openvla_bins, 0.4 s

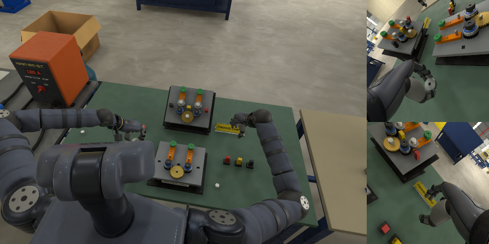R 251 41 1062, -4 67 74, -20 -73 65, 48, tips 15 15 124, 24 78 126, 6 78 125, -10 40 65, -21 39 59. L -222 86 1067, -4 67 74, -86 35 -36, 29, tips 15 -23 124, 25 -67 126, 6 -67 125, -10 -42 56, -22 -41 51. Base. Camera 938, 4 -67 -74

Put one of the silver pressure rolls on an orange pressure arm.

128 128 128 128 128 128 128 128 128 128 128 128 128 128 128 128 128 128 128 128 128 128 199 140 98 127 148 150 38 128 128 128 128 128 128 128 128 128 128 128 128 128 128 128 128 128 128
